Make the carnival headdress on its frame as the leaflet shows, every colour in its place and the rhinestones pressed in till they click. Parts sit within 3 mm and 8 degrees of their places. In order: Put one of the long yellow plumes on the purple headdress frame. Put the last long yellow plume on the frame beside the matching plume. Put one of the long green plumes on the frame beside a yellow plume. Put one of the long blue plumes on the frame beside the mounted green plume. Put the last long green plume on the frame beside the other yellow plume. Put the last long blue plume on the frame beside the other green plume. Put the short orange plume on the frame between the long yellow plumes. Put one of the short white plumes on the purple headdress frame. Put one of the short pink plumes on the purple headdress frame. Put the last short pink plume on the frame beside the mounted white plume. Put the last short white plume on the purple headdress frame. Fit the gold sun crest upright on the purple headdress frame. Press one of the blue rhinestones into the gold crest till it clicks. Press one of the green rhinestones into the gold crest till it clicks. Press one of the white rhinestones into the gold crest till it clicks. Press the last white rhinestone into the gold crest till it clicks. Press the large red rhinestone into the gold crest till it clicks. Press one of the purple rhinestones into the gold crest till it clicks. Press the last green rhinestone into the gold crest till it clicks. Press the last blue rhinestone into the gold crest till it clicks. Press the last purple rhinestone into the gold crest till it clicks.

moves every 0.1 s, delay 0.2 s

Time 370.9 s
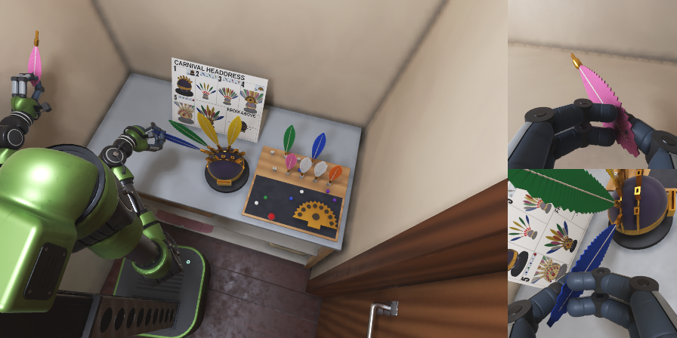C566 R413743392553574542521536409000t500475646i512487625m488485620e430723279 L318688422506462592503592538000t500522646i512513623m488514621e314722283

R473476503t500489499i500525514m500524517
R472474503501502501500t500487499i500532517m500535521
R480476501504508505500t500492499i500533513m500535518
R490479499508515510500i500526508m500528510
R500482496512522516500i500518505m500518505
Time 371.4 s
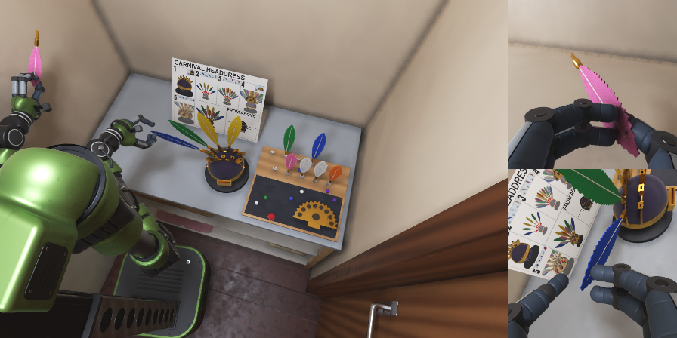C566 R404734393553574541518538409038t500462646i512517642m488516641e426724287 L318688422506462592503593538000t500522646i512513623m488514621e315722283

R506483493515527520500m500511503
R511484491517530523500i500505501m500506501
R514486489518530524500i500503500
R516488488518529524500m500502500
R517490486519529524500
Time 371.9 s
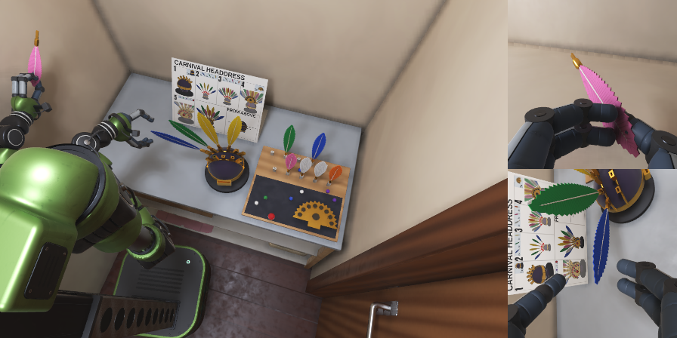C566 R406727391545580539469555422056t500462645i512535646m488535646e423724291 L318688422506462592503592538000t500522646i512513623m488514621e314722282

R518491485520528524500
R519493484520527524500
R520494484521527524500
R521495484522526524500
R522495483523526524500
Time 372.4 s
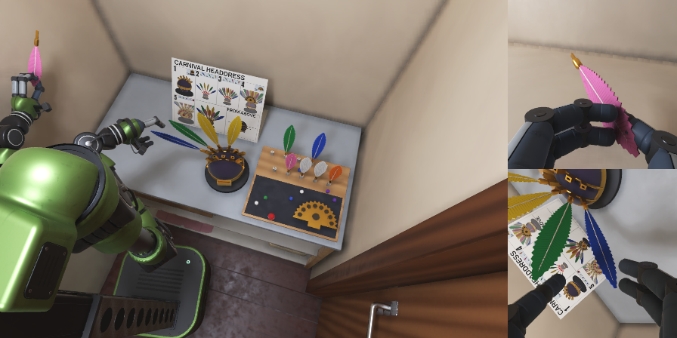C566 R413723385532582548423552463057t500462645i512536646m488536646e426724287 L318688422506462592503592538000t500522646i512513623m488514621e314722282

R523496483523526523500
R523497482524525523500
R523498483525525523500
R524498482526525522500
R524499483526525522500
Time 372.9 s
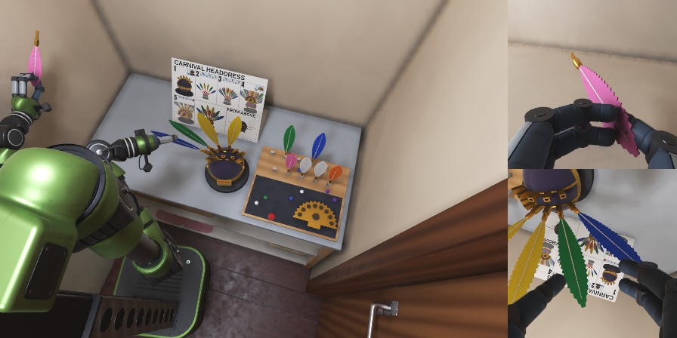C566 R422722379526573563404527507057t500462645i512536646m488536646e430723279 L318688422506462592503592538000t500522646i512513623m488514621e314722283

R525500483526524521500
R525500484527524521500
R526500484527524520500
R526501485528525520500
R526501485528525520500
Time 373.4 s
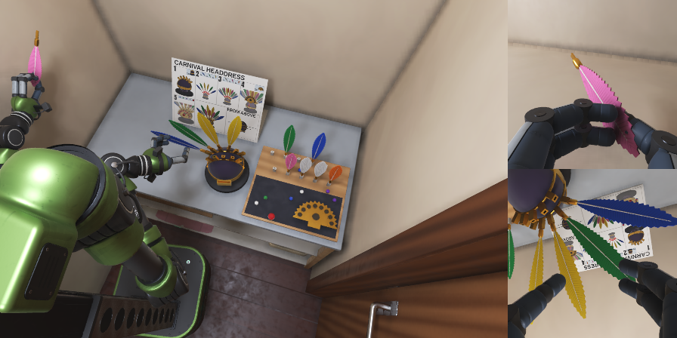C566 R434721372532551580414480548057t500462645i512536646m488536646e437719263 L318688422506462592503592538000t500522646i512513623m488514621e314722283

R527502486528525519500
R527502487528525519500
R526502489527524517500
R518501492519517512500
hold
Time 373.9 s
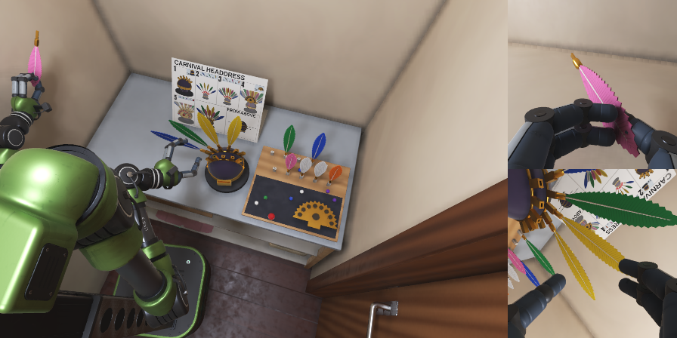C566 R446722366552528581447436556057t500462645i512536646m488536646e438715252 L318688422506462592503592538000t500522646i512513623m488514621e314722283

hold
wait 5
R500500500
hold
hold
hold
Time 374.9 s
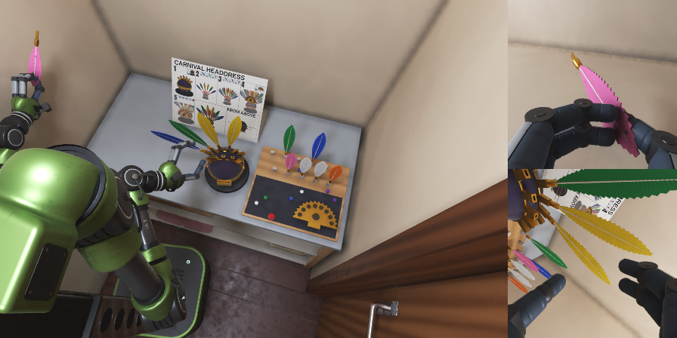C566 R449722365557524579455429554057t500462645i512536646m488536646e438715251 L318688422506462592503592538000t500522646i512513623m488514621e314722283

R509500497510509507500
R519501494520517513500
R527503493527524517500
R529503493528525517500
R530503495528526517500
R531502497528526518500
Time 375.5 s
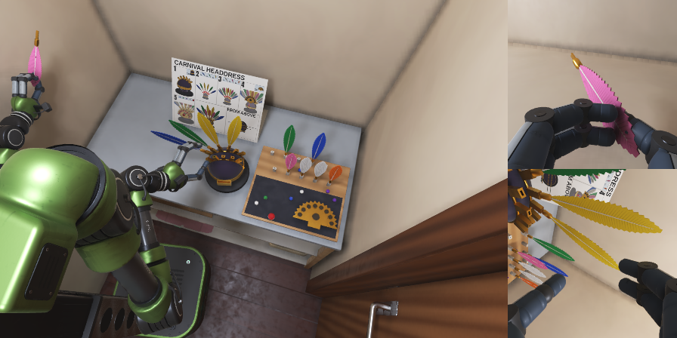C566 R456722363569516571476413542057t500462645i512536646m488536646e434714249 L318688422506462592503592538000t500522646i512513623m488514621e314722283

R531503499528526518500
R531503500528525518500
R531503501528525518500
R532502503527525518500
R533502505527525519500
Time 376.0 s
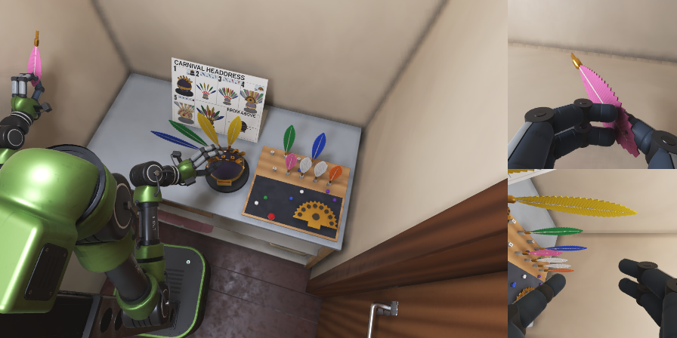C566 R469723362587512547509401508057t500462645i512536646m488536646e426716253 L318688422506462592503592538000t500522646i512513623m488514621e314722283

R533502507527525519500
R533502508528525520500
R533502510528525520500
R534502512527524520500
R534501514527523521500
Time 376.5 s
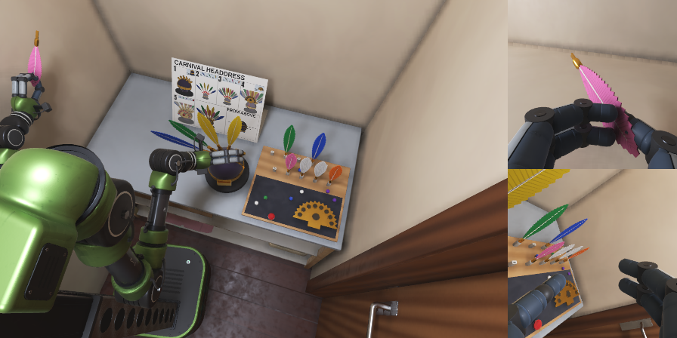C566 R484725364595525518530414459057t500462645i512536646m488536646e419720266 L318688422506462592503593538000t500522646i512513623m488514621e314722283

R534502515527522522500
R534501517527522523500
R534502518527521523500
R534502520527521524500
R534503522527519525500
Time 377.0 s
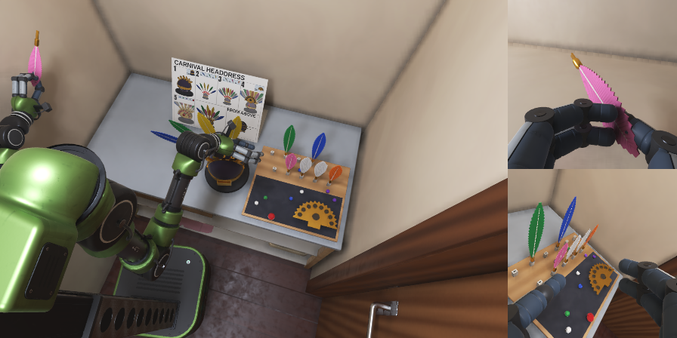C566 R500727371584555500529455415057t500462645i512536646m488536646e423724288 L318688422506462592503593538000t500522646i512513623m488514621e314722283

R534503523527518526500
R534503525527517527500
R534504527527516528500
R534506530527515529500
R534509531526514529500
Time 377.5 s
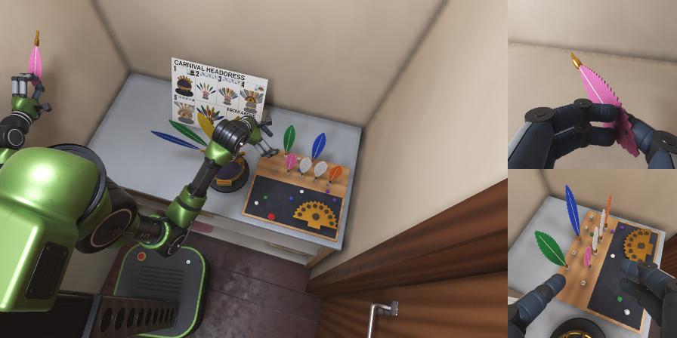C566 R515730382556582508510503400057t500462645i512536646m488536646e436722303 L318688422506462592503593538000t500522646i512513623m488514621e314722282

R532511532525512529500
R528514531523510527500
R522518526519507522500
R515523519514505516500
R507533509
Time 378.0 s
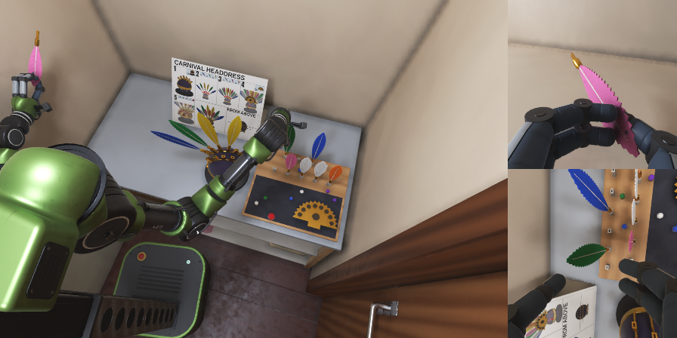C566 R528735397521592534481538409057t500462645i512536646m488536646e451717311 L318688422506462592503593538000t500522646i512513623m488514621e315722282

R500540501
R497538496
R497529495
R498516497
hold
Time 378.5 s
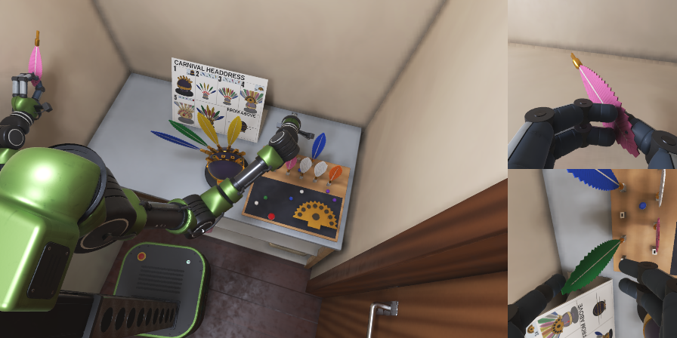C566 R531750400512590541474543414057t500462645i512537646m488536646e451718310 L318688422506462592503593538000t500522646i512513623m488514621e314722282

hold
R499499499
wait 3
R499498499
hold
R499498498
hold
hold
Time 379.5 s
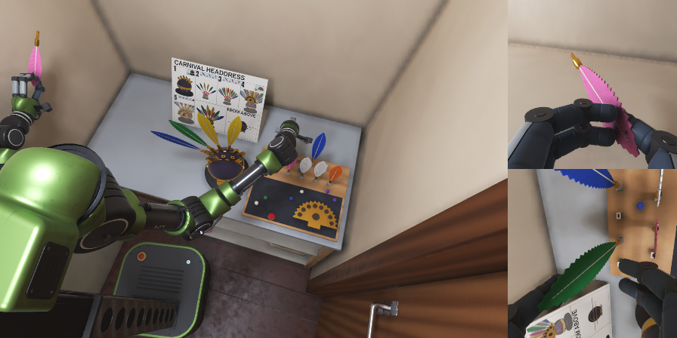C566 R531753400513590541474543414057t500462645i512537646m488536646e450718309 L318688422506462592503592538000t500522646i512513623m488514621e314722282

hold
Rt500509500i500492500m500493500
Rt500509501i500496502m500496502
Rt500509501i500489498m500489498
Rt500509500i500489498m500489498
Rt500510500i500489498m500489498
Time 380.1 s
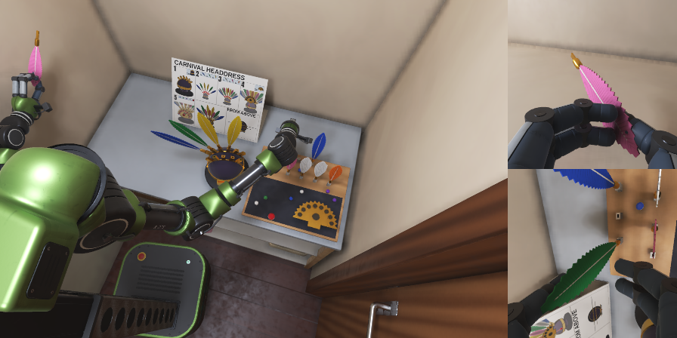C566 R531753399513590541474543414043t500470646i512531647m488530647e450718309 L318688422506462592503593538000t500522646i512513623m488514621e314722282

Rt500508499i500490497m500490497
Ri500490497m500490497
Ri500490496m500490496
Rt500501500i500490496m500490496
Ri500490496m500490496
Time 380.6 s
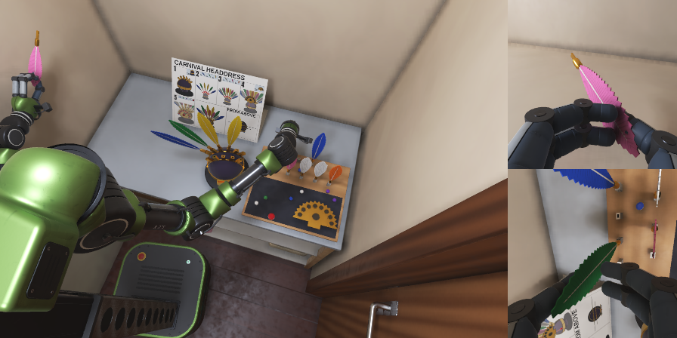C566 R531753399513590541474543414016t500481645i512514642m488514642e450718309 L318688422506462592503593538000t500522646i512513623m488514621e314722282

Ri500491495m500491495
Ri500491495m500491495
Ri500491495m500491495
Ri500491494m500491494
R499498499i500492494m500492494
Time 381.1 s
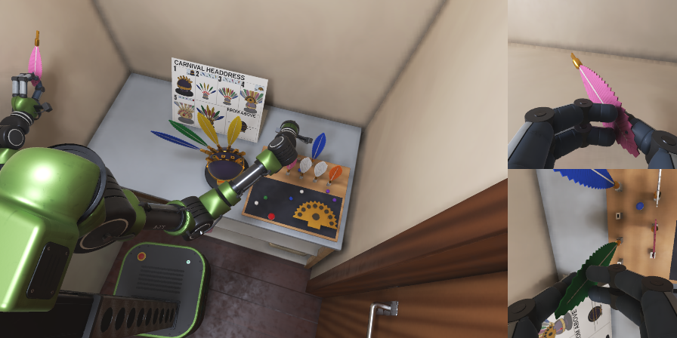C566 R531753399513590541474543414002t500481645i512500635m488500635e450718309 L318688422506462592503593538000t500522646i512513623m488514621e314722282

R499497499i500492494m500492494
R499493499i500492494m500492494
R499489499i500492493m500492493
R499483499t500504499i500493493m500493493
R499479499t500507498i500493493m500493493
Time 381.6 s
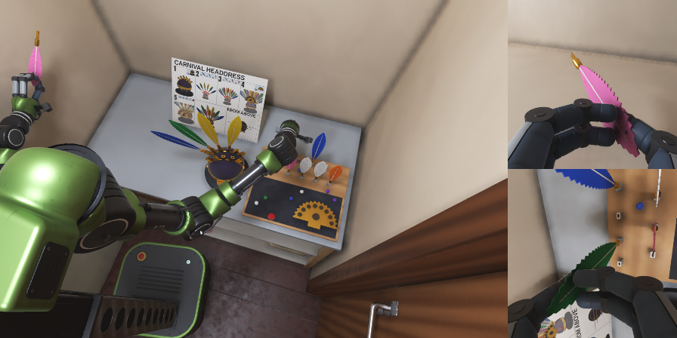C566 R531751399513590541474543414000t500478646i512490627m488489627e450718309 L318688422506462592503593538000t500522646i512513623m488514621e314722282

R499477500t500510497i500493493m500493493
R498476499t500513496i500493493m500493493
R492474495501497505500
R483470490503495512500
R472461483505491521500m500499502
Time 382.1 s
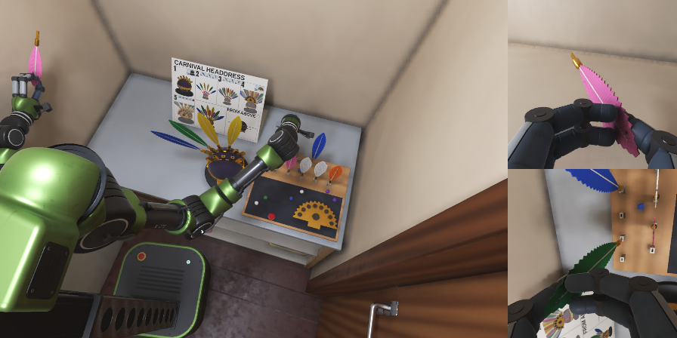C566 R530742399511590542474543414000t500477646i512485621m488485621e451717310 L318688422506462592503593538000t500522646i512513623m488514621e314722282

R463454479506488526500m500499502
R462452477505487527500i500496498m500498501
R464456478504487525500m500497501
R471463481502489521500m500496500
R476473485501491517500i500497498m500496499
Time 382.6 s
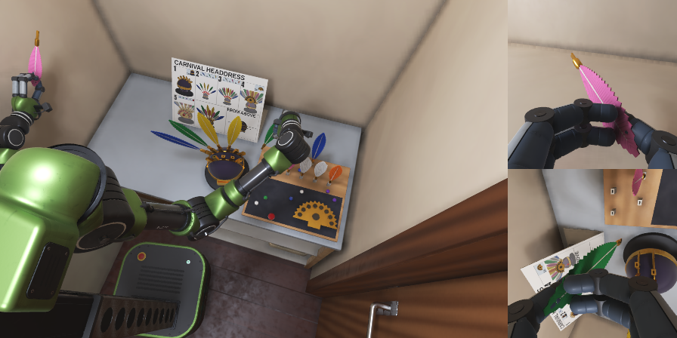C566 R517725392477585547473541413000t500477646i512485620m488486623e455716309 L318688422506462592503592538000t500522646i512513623m488514621e314722282

R482488490500494511500
R487500495
R492505498
hold
hold
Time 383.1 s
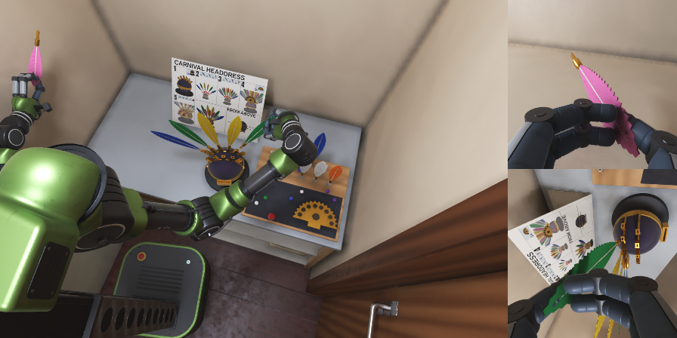C566 R508718387457578545475537411000t500477646i512485620m488486624e458715308 L318688422506462592503592538000t500522646i512513623m488514621e314722282

hold
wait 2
R496504497501500500500
R494508497502501501500
R493510497
R493509498
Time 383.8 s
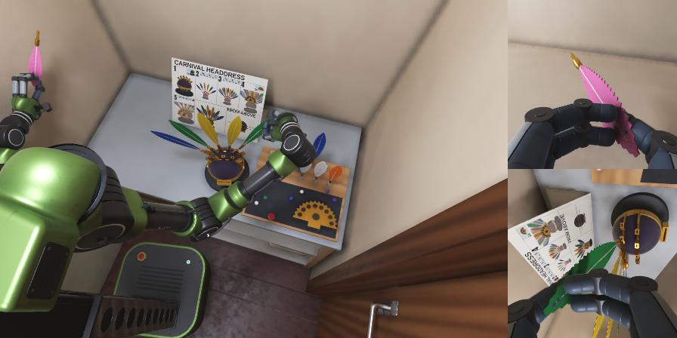C566 R507720387457578545474538411000t500477646i512485620m488486624e456716307 L318688422506462592503593538000t500522646i512513623m488514621e314722282

R493510499
R492511499
R492511499
R493510499
R495506499
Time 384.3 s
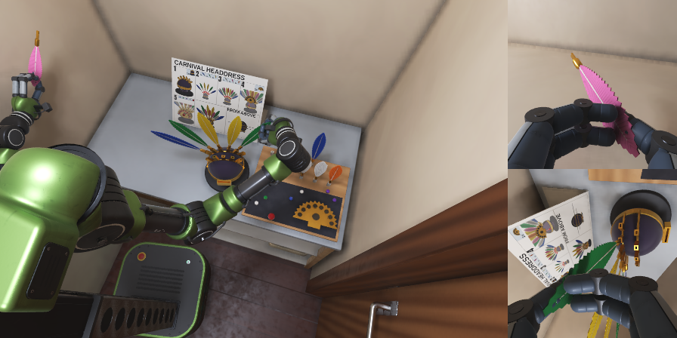C566 R504725387456577546474538411000t500477646i512485620m488486624e453718306 L318688422506462592503593538000t500522646i512513623m488514621e314722282

hold
hold
R499500500t500510497m500497498
R499499501t500503499i500499499m500499499
R499498501t500499500i500501500m500501500
R501495501t500498500i500502501m500502501
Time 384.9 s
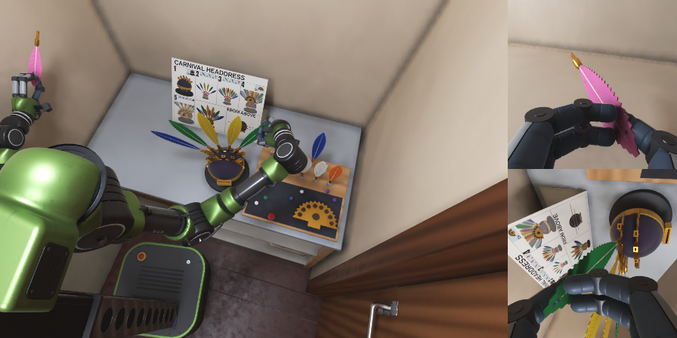C566 R503727387456577546474538412000t500477646i512485620m488486624e451718305 L318688422506462592503592538000t500522646i512513623m488514621e314722282

R507485501t500497500i500503502m500503502
R512475500t500496500i500504502m500504502
R515471500t500490499i500524516m500524514
R516475501500500499500t500487499i500535521m500533516
R523490502500501497500t500491499i500536519m500533514
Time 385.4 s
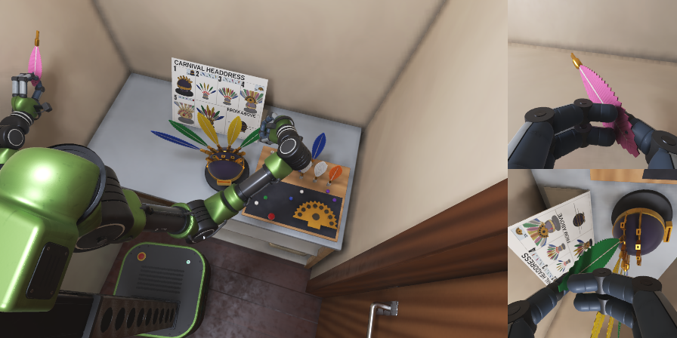C566 R506721388456577546474538411000t500473646i512489622m488491626e454717307 L318688422506462592503592538000t500522646i512513623m488514621e314722282

R535507503500503494500i500527510m500527509
R551522504499506490500i500517505m500517506
R564532504498508487500i500510502m500511503
R572536505496509485500i500506501
R574535505495510483500
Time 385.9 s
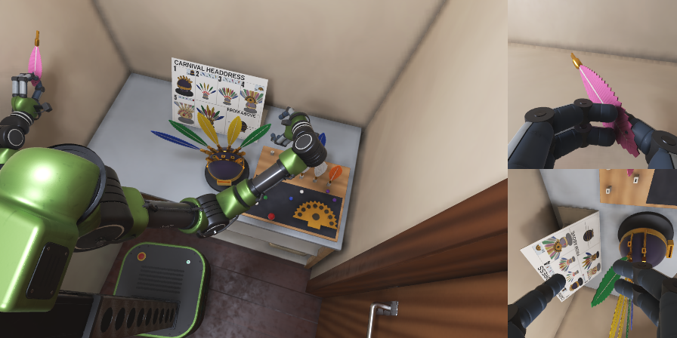C566 R524724390467582548473540412054t500462645i512533646m488533646e465712310 L318688422506462592503593538000t500522646i512513623m488514621e314722282

R570532504495511482500
R562528503496512482500
R548522501498510485500
R534518501499507489500
R518524499
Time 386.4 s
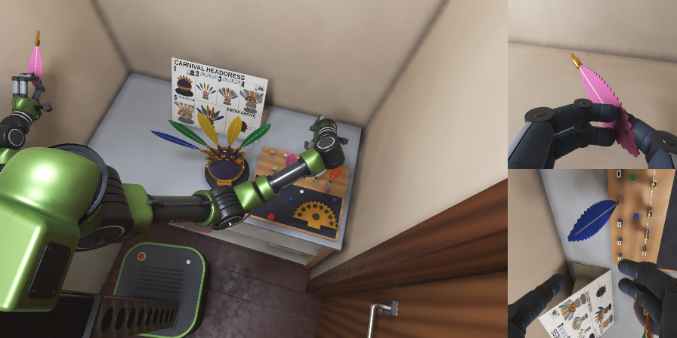C566 R555738392494589545469541414057t500462645i512536646m488536646e475705314 L318688422506462592503593538000t500522646i512513623m488514621e315722282

R505531497500502497500
R498533496
R497528496
R498517498
hold
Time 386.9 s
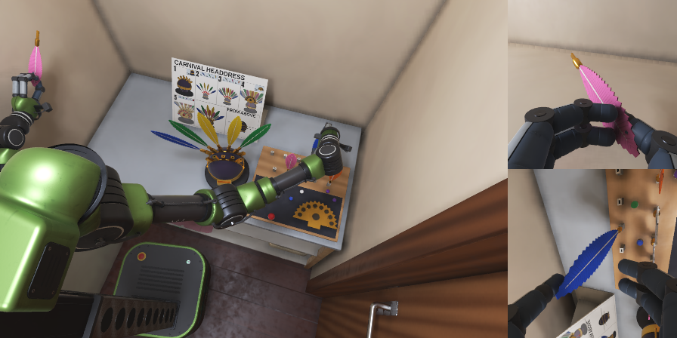C566 R559751391500589545468543415057t500462645i512536646m488536646e475705314 L318688422506462592503593538000t500522646i512513623m488514621e315722282

hold
hold
Rt500509500i500493500m500493500
Rt500509501i500496502m500496502
Rt500509501i500489498m500489498
Rt500509500i500489498m500489498
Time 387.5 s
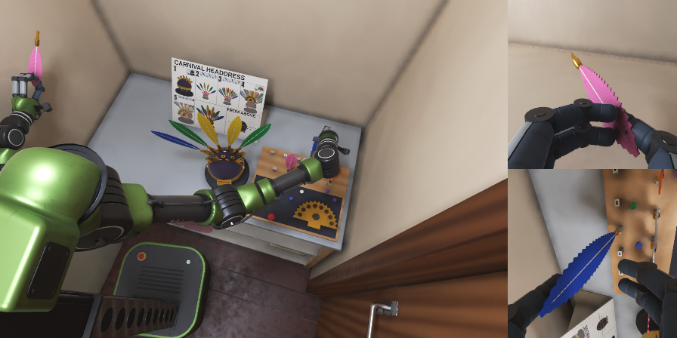C566 R559753391500589545468543415050t500466646i512533646m488533646e475705314 L318688422506462592503593538000t500522646i512513623m488514621e315722282

Rt500510500i500489498m500489498
Rt500508499i500490497m500490497
Ri500490497m500490497
Ri500490496m500490496
Ri500490496m500490496
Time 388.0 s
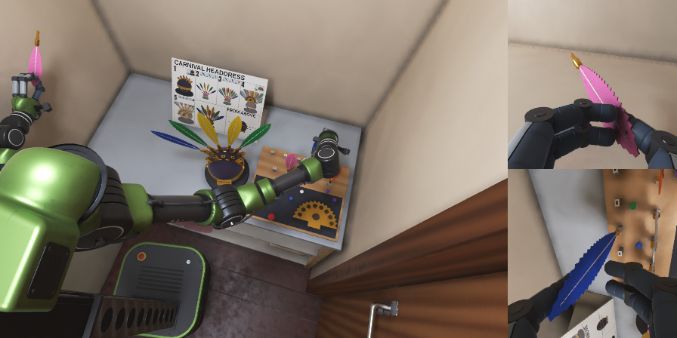C566 R559753391500589545468543415024t500479646i512520644m488520644e475705314 L318688422506462592503592538000t500522646i512513623m488514621e315722282

Ri500490496m500490496
Ri500491495m500491495
Ri500491495m500491495
Ri500491494m500491494
Ri500491494m500491494
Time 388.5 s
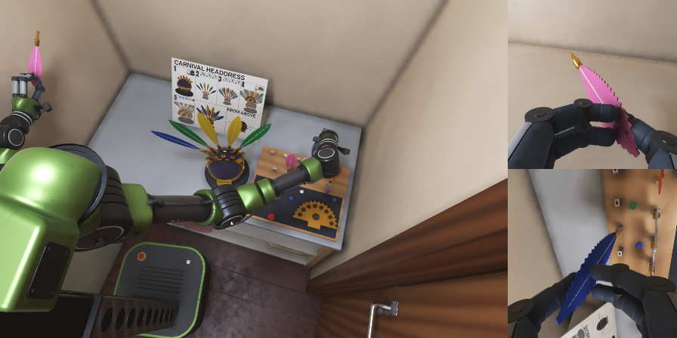C566 R559753391500589545468543415006t500480645i512504637m488503637e475705314 L318688422506462592503592538000t500522646i512513623m488514621e315722282

R499498499i500492494m500492494
R499496499i500492494m500492494
R499492499t500501500i500492493m500492493
R499488499t500503500i500493493m500493493
R499484499t500505500i500493493m500493493
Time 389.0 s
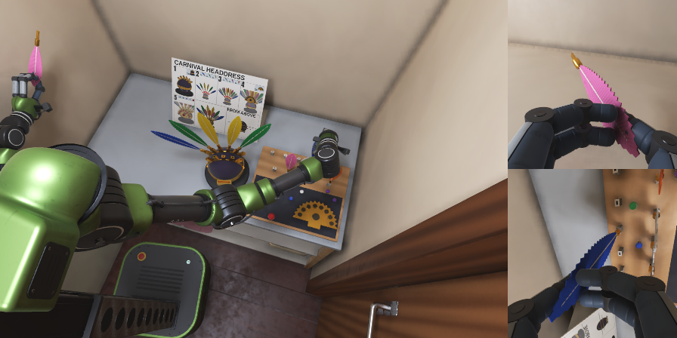C566 R559752391500589545468543415000t500479646i512492629m488492629e475705314 L318688422506462592503593538000t500522646i512513623m488514621e315722282

R499480499t500508499i500493493m500493493
R499476499t500511497i500493493m500493493
R497476499500500501500t500514495
R493481498501498507500
R487488497503497514500
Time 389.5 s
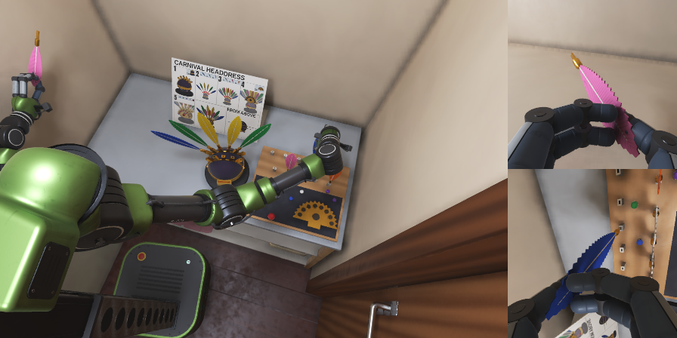C566 R559746391501589545468543415000t500478647i512486622m488486623e475705314 L318688422506462592503592538000t500522646i512513623m488514621e315722282

R478492495505494524500t500505498i500498502m500498502
R469494494506492531500t500508497i500497501m500496501
R461492493506490536500t500510496i500496500m500495500
R457490492506489537500t500510496i500496500m500495500
R458488491505489535500i500496500
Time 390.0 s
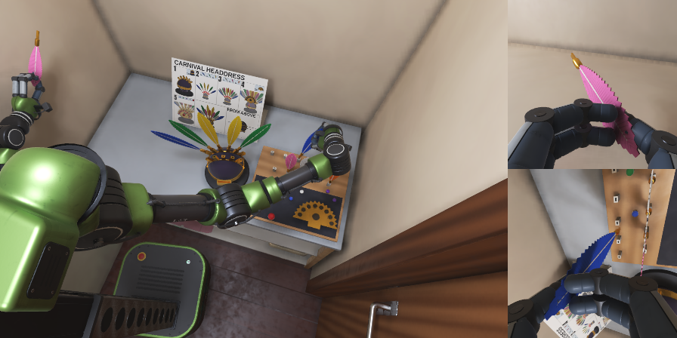C566 R550740390471582549463537415000t500476647i512485622m488485623e481701313 L318688422506462592503592538000t500522646i512513623m488514621e314722282

R462487492505491531500
R469488493504493525500
R475491494503495520500
R481497496502496512500
R485502498501498506500
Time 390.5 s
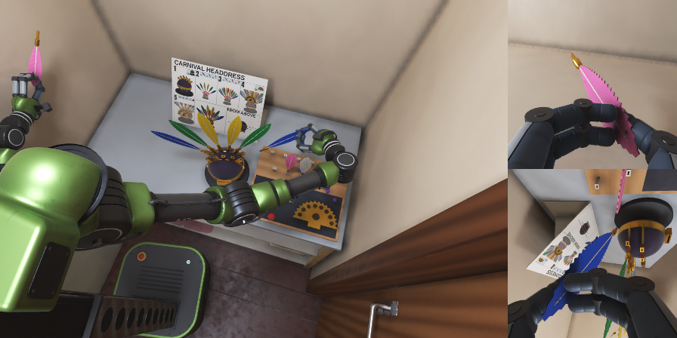C566 R533735387431554547460525412000t500475646i512484624m488484624e485697313 L318688422506462592503593538000t500522646i512513623m488514621e315722282

R489504499
hold
hold
hold
hold
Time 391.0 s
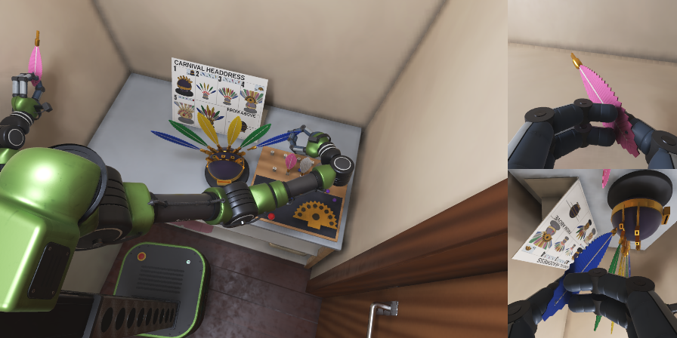C566 R528736387425548546460523411000t500474646i512484624m488484625e483699313 L318688422506462592503593538000t500522646i512513623m488514621e315722282

R496501498499499499500
R492504497499498499500
R491505497499498499500
R492504498
R493503499
R492504499
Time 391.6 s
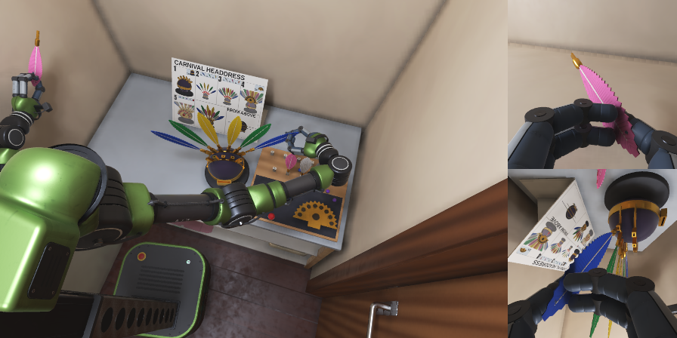C566 R526737386425549544462522410000t500474646i512484624m488484625e482700313 L318688422506462592503593538000t500522646i512513623m488514621e315722282

R491505499
R489507499
R489508499
R489507499
R493504500
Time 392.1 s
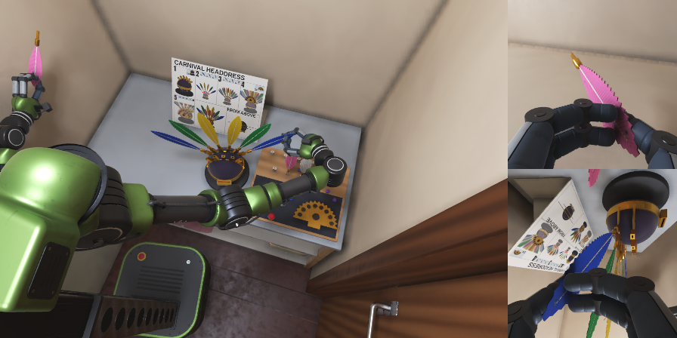C566 R522741386425549544462522410000t500475646i512484624m488484625e478703312 L318688422506462592503592538000t500522646i512513623m488514621e315722282

hold
R498500499
hold
hold
R498499500t500509497i500501499m500497498
R498499501t500503499i500500499m500499499
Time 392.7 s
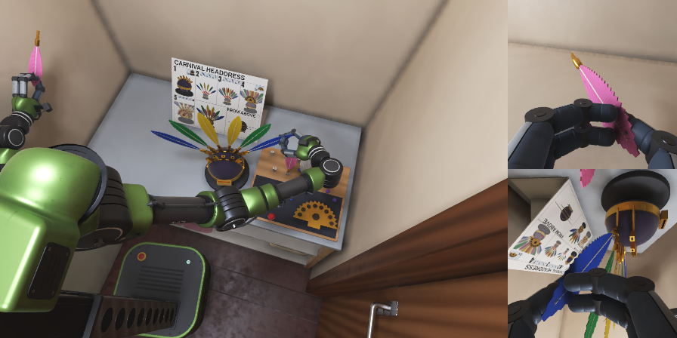C566 R521742386425549544462522410000t500474646i512484624m488484625e477704312 L318688422506462592503592538000t500522646i512513623m488514621e315722282

R499498501t500499500i500500501m500501500
R502496501t500498500i500501501m500502501
R510489500t500497500i500503501m500503501
R518482500t500496500i500504502m500504502
R522478500500500501500t500489500i500527515m500527515
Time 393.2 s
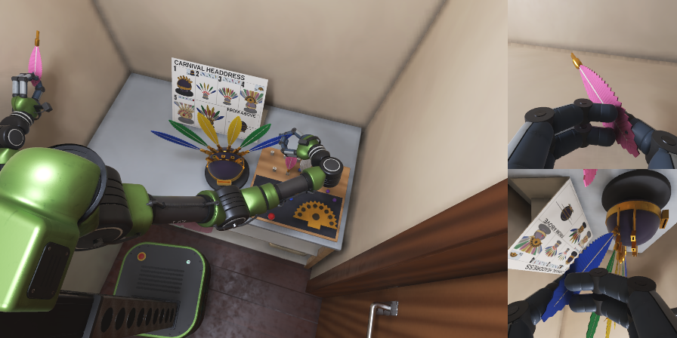C566 R522741387425549544462522410000t500472646i512486624m488486625e479703313 L318688422506462592503593538000t500522646i512513623m488514621e315722282

R522480500500500500500t500487499i500534517m500535517
R524490497499501493500t500493499i500532514m500532514
R529502493499503485500t500499499i500527509m500527508
R537514487498506474500t500502500i500519505m500518505
R545523482497507466500i500512503m500512503
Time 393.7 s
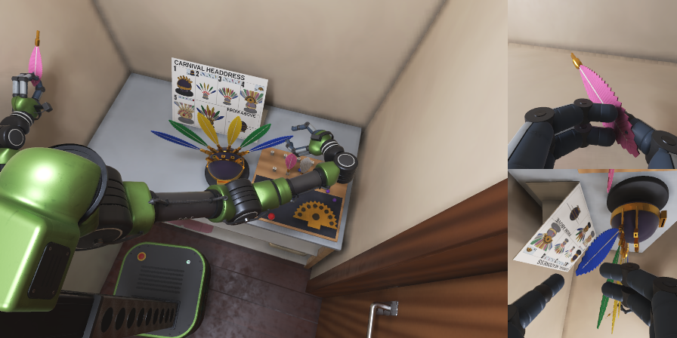C566 R532735387427552544462523410042t500461645i512520642m488520643e486696314 L318688422506462592503593538000t500522646i512513623m488514621e315722282

R552528476496508460500i500506501m500506501
R555529473496508459500i500503501
R556528471495509459500m500502500
R554527471494509460500
R548523474493509463500
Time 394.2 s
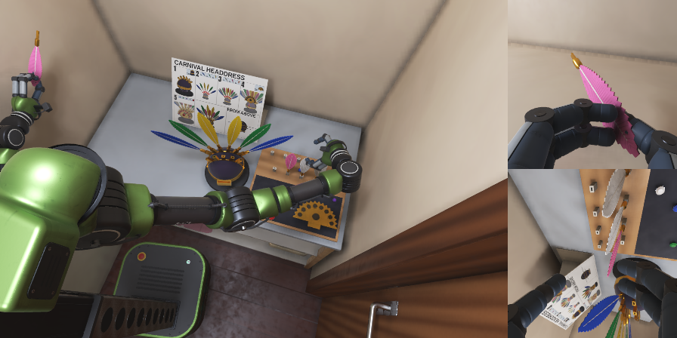C566 R557748377475585546470538413056t500462645i512536647m488536646e484700309 L318688422506462592503592538000t500522646i512513623m488514621e315722282

R541519478494508468500
R530516484495507476500
R521515489497505484500
R510524493
R502532495
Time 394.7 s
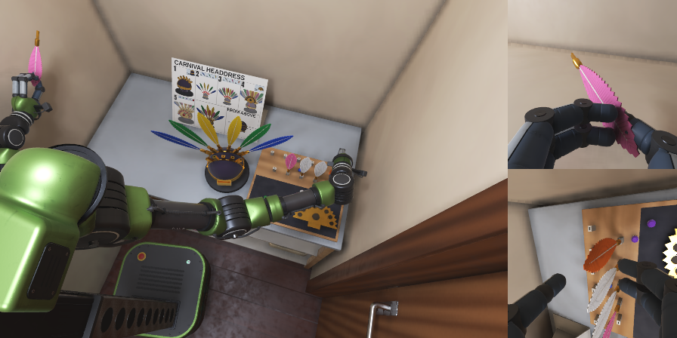C566 R575758368519590539478542412057t500462645i512536647m488536646e479704306 L318688422506462592503593538000t500522646i512513623m488514621e315722282

R498533496
R497526497
R498514498
R498505499
hold
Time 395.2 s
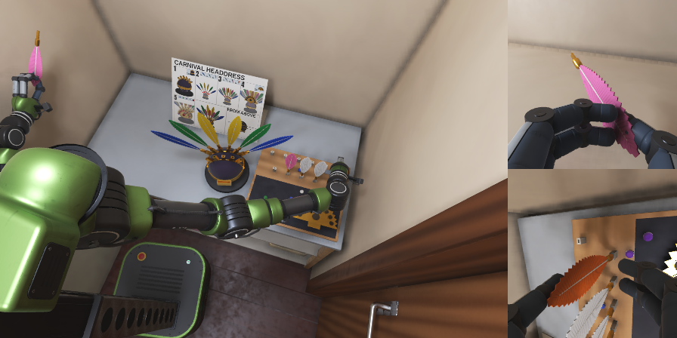C566 R576770366521590538478543412057t500462645i512536647m488536646e481703306 L318688422506462592503593538000t500522646i512513623m488514621e315722282

hold
hold
Rt500510500i500492500m500492500
Rt500509501i500496502m500496502
Rt500509500i500489498m500489498
Rt500509500i500489498m500489498
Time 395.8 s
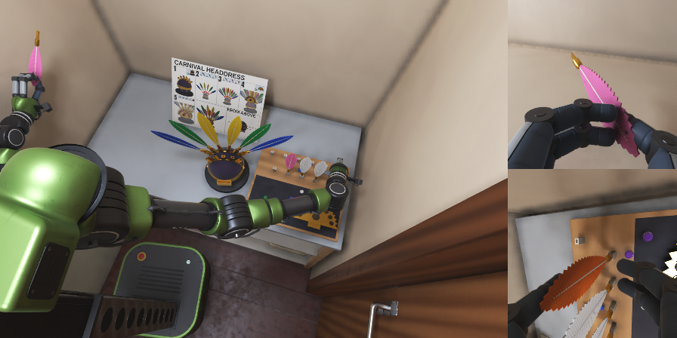C566 R576770366521590538478543412046t500469646i512532647m488532647e481703306 L318688422506462592503593538000t500522646i512513623m488514621e315722282

Rt500510500i500489498m500489498
Ri500489497m500490497
Ri500490497m500490497
Ri500490496m500490496
Ri500490496m500490496
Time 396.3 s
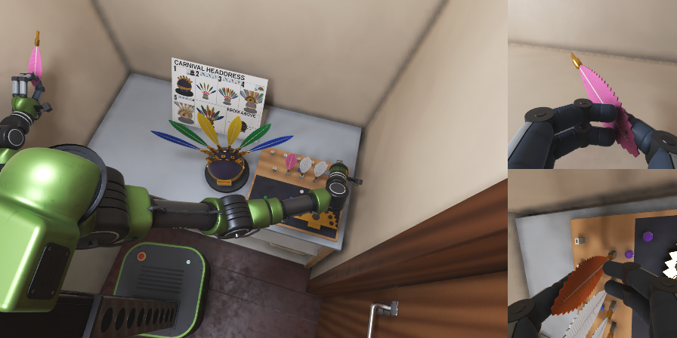C566 R576770366521590538478543412021t500480646i512518644m488518644e481703306 L318688422506462592503593538000t500522646i512513623m488514621e315722282

Ri500490496m500490496
Ri500490495m500491495
Ri500491495m500491495
Ri500491495m500491495
Ri500491494m500491494
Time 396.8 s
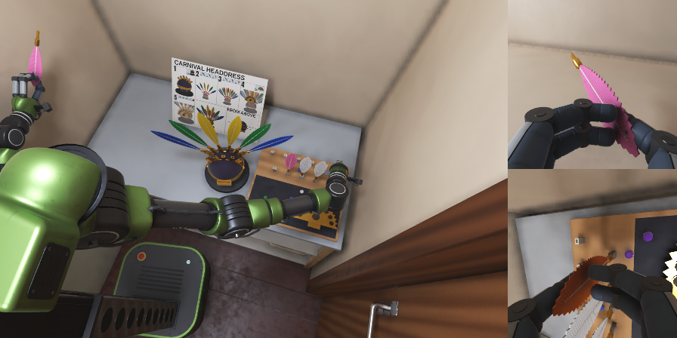C566 R576770366521590538478543412004t500481646i512501637m488502637e481703306 L318688422506462592503592538000t500522646i512513623m488514621e315722282

R499498499i500492494m500492494
R499497499i500492494m500492494
R499493499t500501499i500492494m500492494
R499488499t500502498i500492494m500492494
R499482499t500505497i500492493m500493493
